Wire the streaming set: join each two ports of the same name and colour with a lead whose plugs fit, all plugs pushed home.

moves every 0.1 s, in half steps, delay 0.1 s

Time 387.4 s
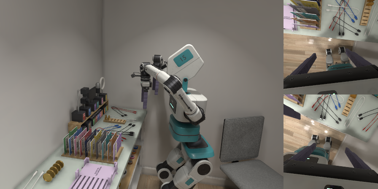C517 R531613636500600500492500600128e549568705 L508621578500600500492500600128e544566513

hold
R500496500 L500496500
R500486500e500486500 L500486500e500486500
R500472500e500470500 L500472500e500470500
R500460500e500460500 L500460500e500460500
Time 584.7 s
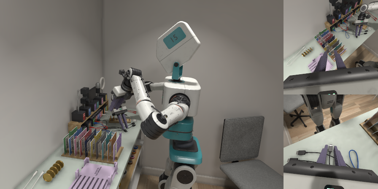C517 R475688616539582459428500431026e518610663 L464604510458582539568500573030e515584421

R500506500
R498510499499498497500
R498510499
R500508500
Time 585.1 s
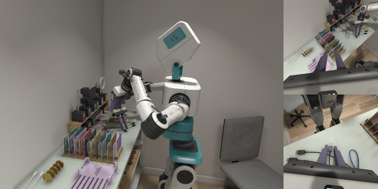C517 R475690616540582459428500430026e517610662 L464604510458582539568500573030e515584421

R500508500
R500508500
R500508500
R500506500
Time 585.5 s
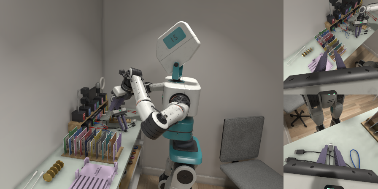C517 R475691616540582459428500430026e517612661 L464604510458582539568500573030e515584421

R500506500
R500506500
R500508500
R500508500
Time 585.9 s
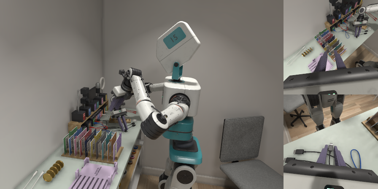C517 R475693616540582459428500430026e517612660 L464604510458582539568500573030e515584421

R500500500
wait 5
R500500500500500500474
hold
hold
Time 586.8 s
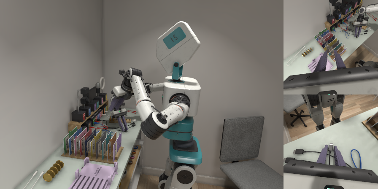C517 R475693616540582459428500430026e517612660 L464604510458582539568500573030e515584421

hold
hold
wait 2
R500494500
R498484499
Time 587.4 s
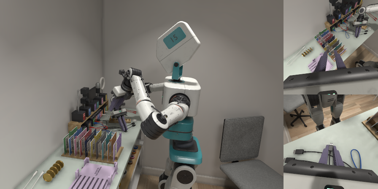C517 R475693616540582459428500430018e517612660 L464604510458582539568500573030e515584421

R496472494501504503500
R495460487503512503500
R489460480507520505500
R484472476510528507500
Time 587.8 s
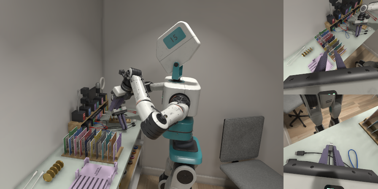C517 R474687614537583458425500433018e518610663 L464604510458582539568500573030e515584421

R483482473510532507500
R481488472510532507500
R481492472510532507500
R481494472510534507500e503484508
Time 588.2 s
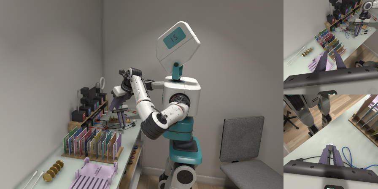C517 R470682608521589459411500455018e522606667 L464604510458582539568500573030e515584421

R479496473511534505500
R479496473512534503500
R479496473512534503500
R478496475510534502500
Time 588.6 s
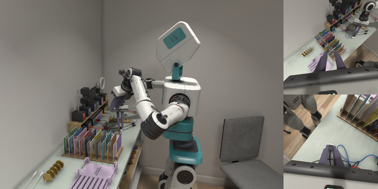C517 R466681603509592462403500476018e522604668 L464604510458582539568500573030e515584421

R475494476510534502500
R475494476509534499500
R475492478509534499500
R471492481507536499500
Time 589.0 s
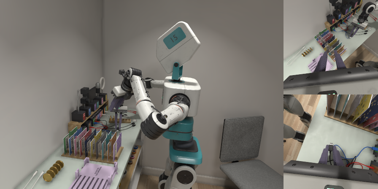C517 R460680597498595469400500505018e517602664 L464604510458582539568500573030e515584421

R470490485504536500500
R469488487504536500500e481486483
R468486488504536500500
R468484488503536499500
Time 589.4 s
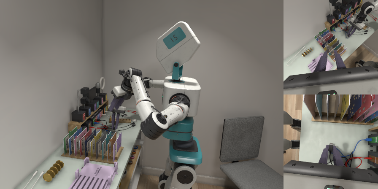C517 R454678594492596474404500529018e514600661 L464604510458582539568500573030e515584421

R469484491500536500500
R468482493499536502500
R469480496497534501500
R469480496497534501500
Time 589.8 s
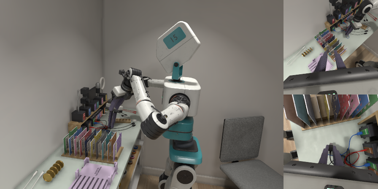C517 R447674592485597478416499554018e511598658 L464604510458582539568500573030e515584421

R469480496497536503500
R469478496496536505500e492486492
R469476496495534507500
R468476497495534507500
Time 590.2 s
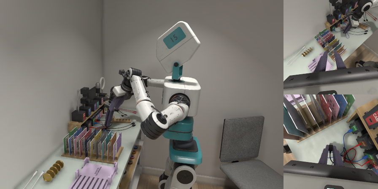C517 R439669590477595481436500577018e508596655 L464604510458582539568500573030e515584421

R471478496495534507500
R471476496496534509500
R472474494495534511500
R474474495495534511500
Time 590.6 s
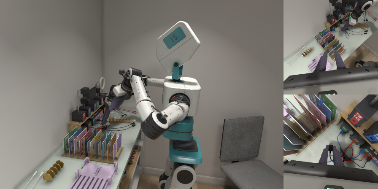C517 R433664590467593485458500591018e507594654 L464604510458582539568500573030e515584421

R473476497495534511500
R471476496497534512500e490486487
R471478496496534514500
R471478496498532514500
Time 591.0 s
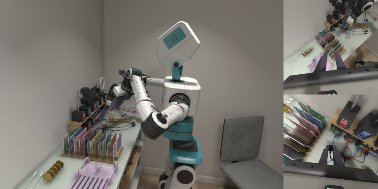C517 R427659589457590491480500598018e505593652 L464604510458582539568500573030e515584421

R468482499498532514500
R462486503500532515500
R455496504502528512500
R444506509501524509500
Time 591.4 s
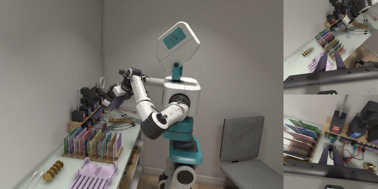C517 R420655589446584502504500600018e502592647 L464604510458582539568500573030e515584421

R444510509499514506500
R455510509500506504500e488506473
R473506506e495498487
hold
